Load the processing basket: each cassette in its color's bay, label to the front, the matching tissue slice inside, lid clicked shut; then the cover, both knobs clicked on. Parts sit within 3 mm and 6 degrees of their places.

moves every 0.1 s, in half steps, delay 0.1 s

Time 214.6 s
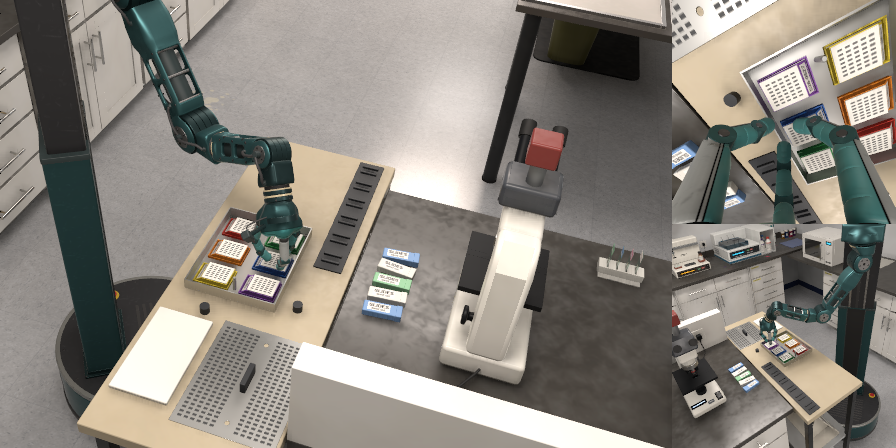C541 R495790552500600500466500594026t500478653i518511652m482511653e443751612

R500500500500500500500 B500500564
B500500570
B500500575
R501500502 B500500578
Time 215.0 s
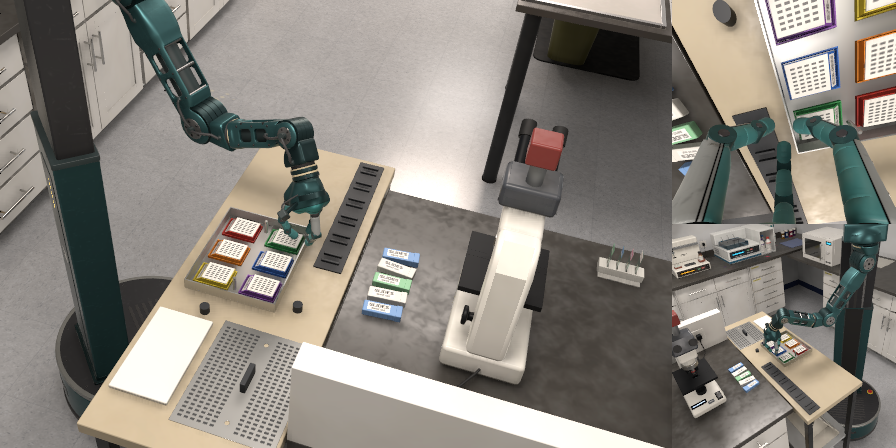C541 R509790574500600500449500586026t500478653i518511652m482511653e446752622

B500500581
B500500583
B500500584
B500500583
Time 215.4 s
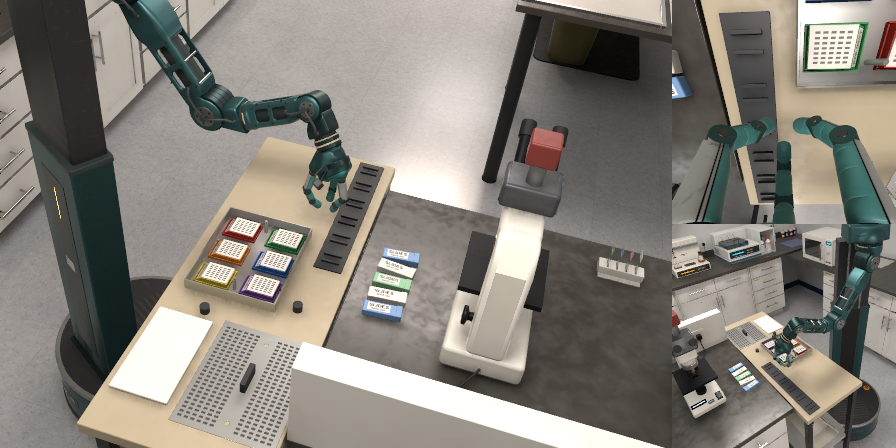C541 R521790605500600500430500572026t500478653i518511652m482511653e448752637

B500500581
B500500578
B500500574
B500500569
